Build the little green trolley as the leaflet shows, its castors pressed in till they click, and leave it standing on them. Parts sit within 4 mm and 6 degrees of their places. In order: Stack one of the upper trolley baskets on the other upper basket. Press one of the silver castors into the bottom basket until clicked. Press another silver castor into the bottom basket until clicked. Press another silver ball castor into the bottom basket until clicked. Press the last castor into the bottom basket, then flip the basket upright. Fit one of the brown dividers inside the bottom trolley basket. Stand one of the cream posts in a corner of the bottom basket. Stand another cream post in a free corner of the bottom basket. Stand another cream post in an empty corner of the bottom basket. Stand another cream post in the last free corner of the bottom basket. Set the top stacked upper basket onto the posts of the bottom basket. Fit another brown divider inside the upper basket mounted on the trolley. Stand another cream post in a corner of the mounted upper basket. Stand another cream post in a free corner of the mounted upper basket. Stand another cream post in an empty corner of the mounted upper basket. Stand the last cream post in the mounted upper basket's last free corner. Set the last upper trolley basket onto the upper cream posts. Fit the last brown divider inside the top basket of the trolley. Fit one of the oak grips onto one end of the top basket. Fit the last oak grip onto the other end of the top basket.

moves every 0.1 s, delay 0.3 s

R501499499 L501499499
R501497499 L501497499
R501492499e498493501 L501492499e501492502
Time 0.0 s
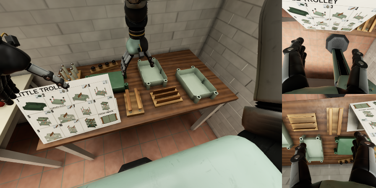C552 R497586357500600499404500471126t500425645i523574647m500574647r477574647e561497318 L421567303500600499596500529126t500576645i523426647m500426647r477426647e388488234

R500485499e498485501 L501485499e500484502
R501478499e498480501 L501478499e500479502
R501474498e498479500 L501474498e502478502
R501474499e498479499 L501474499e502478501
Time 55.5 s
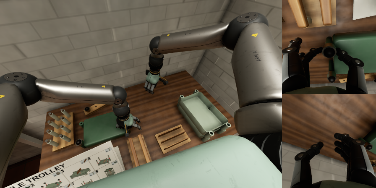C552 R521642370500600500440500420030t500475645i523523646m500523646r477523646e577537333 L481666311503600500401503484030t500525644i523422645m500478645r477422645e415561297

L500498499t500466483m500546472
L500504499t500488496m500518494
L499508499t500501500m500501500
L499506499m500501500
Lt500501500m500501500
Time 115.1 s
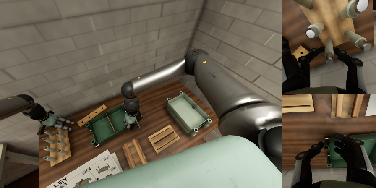C552 R491669319500600500415500447027t500477645i523522647m500522647r477521646e554565336 L358687319501600500400501501030t500525644i523398629m500477646r477400631e372567262

L501499499t500495500m500505500r500497497
Lt500495500m500505500
Lt500496500m500505500
Lt500499500m500501500
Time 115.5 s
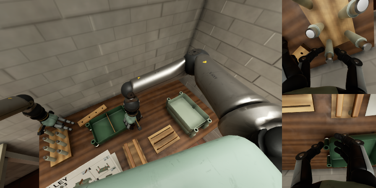C552 R491669319500600500415500447027t500477645i523522647m500522647r477521646e554565336 L358687319501600500400501501022t500521645i523396628m500482647r477401632e372567262

Lt500484494i500502502m500525488r500498498
Lt500469483i500505504m500545469r500501501
Lt500459472i500508506m500554451r500504503
L501497499i500506505r500506504
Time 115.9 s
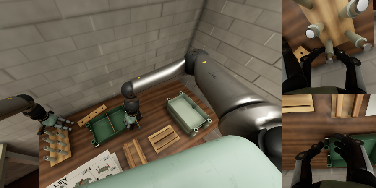C552 R491669319500600500415500447027t500477645i523522647m500522647r477521646e554565336 L358687319501600500400501501017t500519645i523397629m500485647r477401633e372567262

L502487499i500506505r500506504
L504475500t500463476i500507505m500552455r500507504
L514468504t500468481m500548463r500507504
L527469509500499500500t500473486i500507504m500543471r500507504
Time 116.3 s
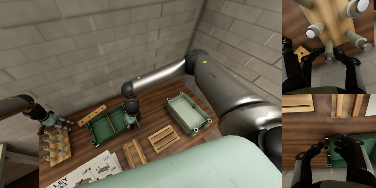C552 R491669319500600500415500447027t500477645i523522647m500522647r477521646e554565336 L359685319501600500400501501013t500516643i523405635m500485646r477408637e372565261

L538476514t500476488i500507504m500539475r500507504e505488512
L545485517t500472485i500507504m500544470r500507504e511492518
L549489518t500468481i500506503m500548463r500507503e514495520
L549490517t500464478m500551457r500505502
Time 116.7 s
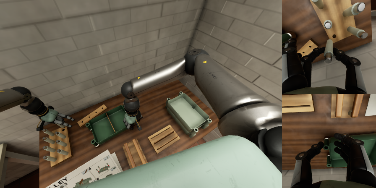C552 R491668319500600500415500447027t500477645i523522647m500522647r477521646e554565337 L368673323500600500400500500014t500517643i523414641m500485646r477416642e371558261

L547489517t500461474i500503501m500554450
L546489516500499500500i500503501m500554451
L547489517
L548489517t500462474
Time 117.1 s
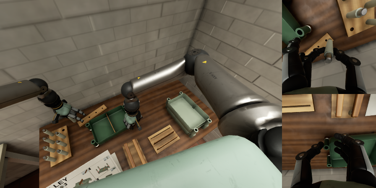C552 R490669319500600500415500447027t500477645i523522647m500522647r477521646e554565336 L389669331500600500400500500013t500517643i523420644m500486646r477422645e376557269

L549489517
L547490517e528498526
L548489517e530498526
L547488517500499500500e531500523
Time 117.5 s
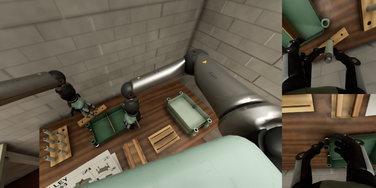C552 R490669319500600500415500447027t500477645i523522647m500522647r477521646e554565336 L409665339500600500400500499013t500516643i523422645m500485646r477422645e384557279

L548489517e534500523
L546490517e536499521
L546489517501500500500e537499521
L547488517
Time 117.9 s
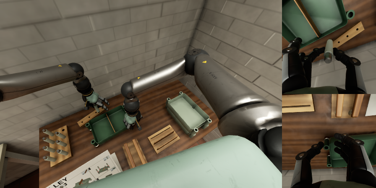C552 R490668319500600500415500447027t500477645i523522647m500522647r477521646e554565336 L433660348500600499400500499013t500516643i523422645m500485646r477422645e397556289

L547489517
L545490516500499500500
L545490516
L541493514
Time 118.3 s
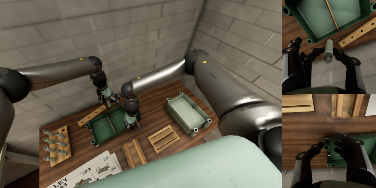C552 R490669319500600500415500447027t500477645i523522647m500522647r477521646e554565336 L450657355500600500400500499013t500516643i523422645m500485646r477422645e414556297

L529503509501500500500
R500499499 L516512505
L505510501
hold
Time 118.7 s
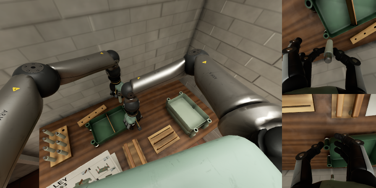C552 R490669319500600500415500447027t500477645i523522647m500522647r477521646e553565336 L468656362500600500400500497013t500516643i523422645m500485646r477422645e431557302

hold
hold
hold
hold
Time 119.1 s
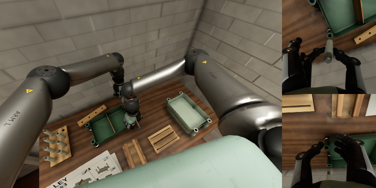C552 R490669319500600500415500447027t500477645i523522647m500522647r477521646e554565336 L469658362500600500400500497013t500516643i523422645m500485646r477422645e434559302

L499499498
hold
hold
L499499498
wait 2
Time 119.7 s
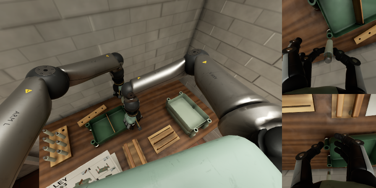C552 R490669319500600500415500447027t500477645i523522647m500522647r477521646e553565336 L469658362500600500400500497013t500516643i523422645m500485646r477422645e434559302

L499505494499500498500t500463476m500554450
L498512490499500495500
L498514492
L498512496500500498500
L500510498
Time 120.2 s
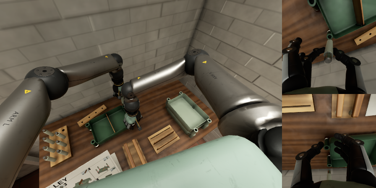C552 R490669319500600500415500447027t500477645i523522647m500522647r477521646e553565336 L468660360504600499400504497013t500516643i523422645m500485646r477422645e431561301

L500510498
L500508499
L500508499
L500509498
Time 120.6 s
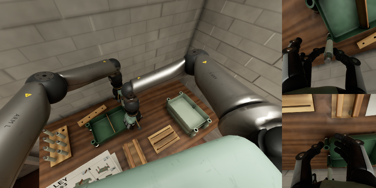C552 R490669319500600500415500447027t500477645i523522647m500522647r477521646e553565336 L468666360505600499400505497013t500516643i523422645m500485646r477422645e431564301

L499508498
L499504498
hold
hold
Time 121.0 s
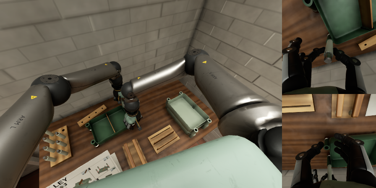C552 R490669319500600500415500447027t500477645i523522647m500522647r477521646e553565336 L468670360506600499400506497013t500516643i523422645m500485646r477422645e432567301

hold
L500502498t500479490m500534480
Lt500501500m500501500
Lm500500501
L499501498m500501500
Lt500500499m500500499
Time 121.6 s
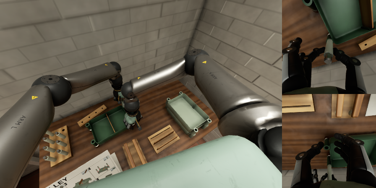C552 R490669319500600500415500447027t500477645i523522647m500522647r477521646e553565336 L468670360506600499400506497016t500518643i523422645m500484646r477422645e432567301

Lt500501500m500500499
Lt500505500i500498499m500496499r500498499
L500496498t500511501i500488493m500490500r500488494
L500486498t500511501i500483491m500490500r500483491
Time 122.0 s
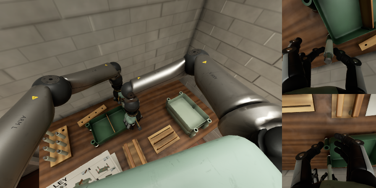C553 R490669319500600500415500447027t500477645i523522647m500522647r477521646e553565336 L468670360505600499400505497019t500519643i523422645m500482646r477422645e432567301

L500474498t500507501i500484490m500494500r500486492
L498461497t500502501i500488491m500498500r500487491e490474502
L494453495500499500500i500495496r500491493
L487452489500498500500i500493494r500493494e476466496
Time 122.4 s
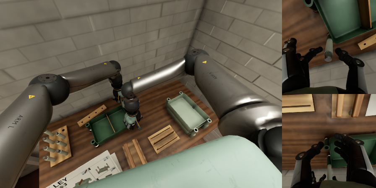C553 R490669319500600500415500447027t500477645i523522647m500522647r477521646e553565336 L468664360505600499400505498038t500528644i523405636m500473646r477407637e430563301

L479457484499497500500i500493494e469467493
L468469477499496500500i500496496e461480487
L461483472499495500500i500497497r500497497
L456497469499495501500i500497497
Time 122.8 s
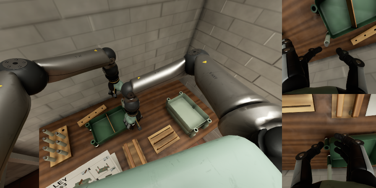C552 R490669319500600500415500447027t500477645i523522647m500522647r477521646e553565336 L461643355505600500400505494038t500528645i523400631m500473646r477400631e418548299

L456506470500495501500i500497498
L457512470500495500500
L457513470499494500500i500498498
L457513472499494501500
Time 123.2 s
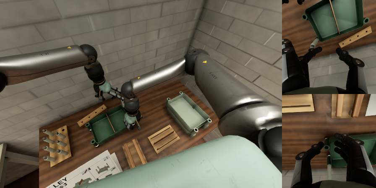C552 R490668319500600500415500447027t500477645i523522647m500522647r477521646e554565336 L445641344504600500401504487038t500528645i523400631m500473646r477400631e398546289

L455514473500495501500i500499499
L456514476500495501500e473503473
L455514477500494501500
L454513479500495501500
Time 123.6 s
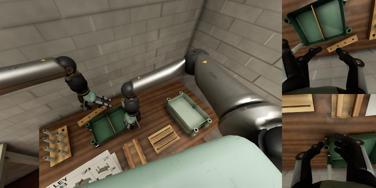C552 R490668319500600500415500447027t500477645i523522647m500522647r477521646e554565336 L423649330504600500403504478038t500528645i523398629m500473646r477400631e382550276

L453514480499495501500
L452514483500494501500
L451514484500494501500
L452513485500495501500e489502479
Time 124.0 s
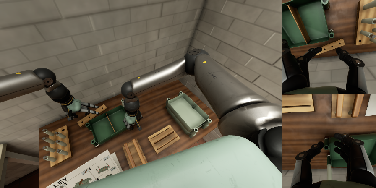C552 R491668319500600500415500447027t500477645i523522647m500522647r477521646e554565336 L405654323503600500404502471038t500528645i523398629m500473646r477400631e372552263

L452513488500495501500
L450513490500494501500
L451513490500495501500
L451513490500495501500
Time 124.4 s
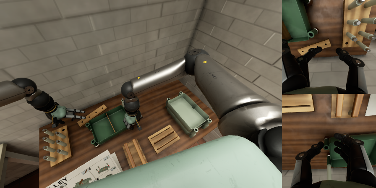C552 R491668319500600500415500447027t500477645i523522647m500522647r477521646e554565336 L383661317502600500407502463038t500528645i523398629m500473646r477400631e366554253

L450513491500494501500
L451512492500495501500
L456511492500496501500e503506505
L464509494501496501500e503505506
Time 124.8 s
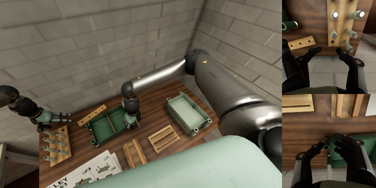C552 R491668319500600500415500447027t500477645i523522647m500522647r477521646e554565336 L360667313501600500411501455038t500528645i523398629m500473646r477400631e364557248

L473506495501497501500
L487502496500498501500
L497499499
hold
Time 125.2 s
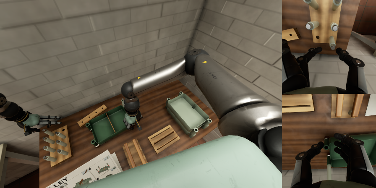C552 R491669319500600500415500447027t500477645i523522647m500522647r477521646e554565336 L344672310501600500413501450038t500528645i523398629m500473646r477400631e365560249

hold
hold
L501499499
L502499499
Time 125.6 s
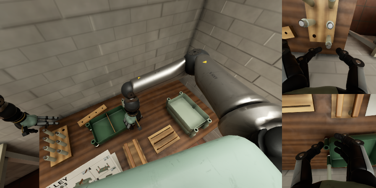C552 R491669319500600500415500447027t500477645i523522647m500522647r477521646e554565336 L343672310500600500414500450038t500528645i523398629m500473646r477400631e365560250

L503499500
hold
hold
hold
L501507499t500497500m500503500r500498498
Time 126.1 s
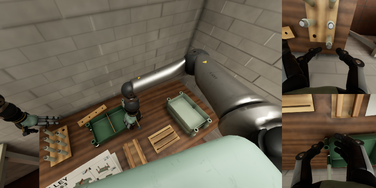C552 R491669319500600500415500447027t500477645i523522647m500522647r477521646e554565336 L343672310500600500414500450038t500528645i523398629m500473646r477400631e365560250

L501517499t500492498i500502501m500511497r500499499
L501525499t500499500i500499500m500501500r500498498
L500526500t500497500i500499500m500504500
L501522499t500501501m500497502r500496496
L501515499m500498501
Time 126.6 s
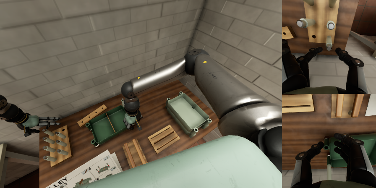C552 R491669319500600500415500447027t500477645i523522647m500522647r477521646e554565336 L343679310500600500414500450028t500524644i523399630m500479645r477401632e367564252

L502507499
L502501499t500501500i500499499
Li500498498
hold
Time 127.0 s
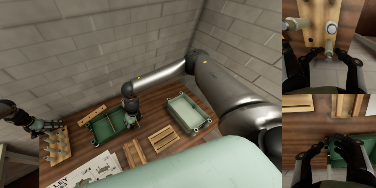C552 R491669319500600500415500447027t500477645i523522647m500522647r477521646e554565336 L343687310500600500414500450031t500525645i523399630m500477647r477400632e369569255

hold
hold
L501498499
L501497499
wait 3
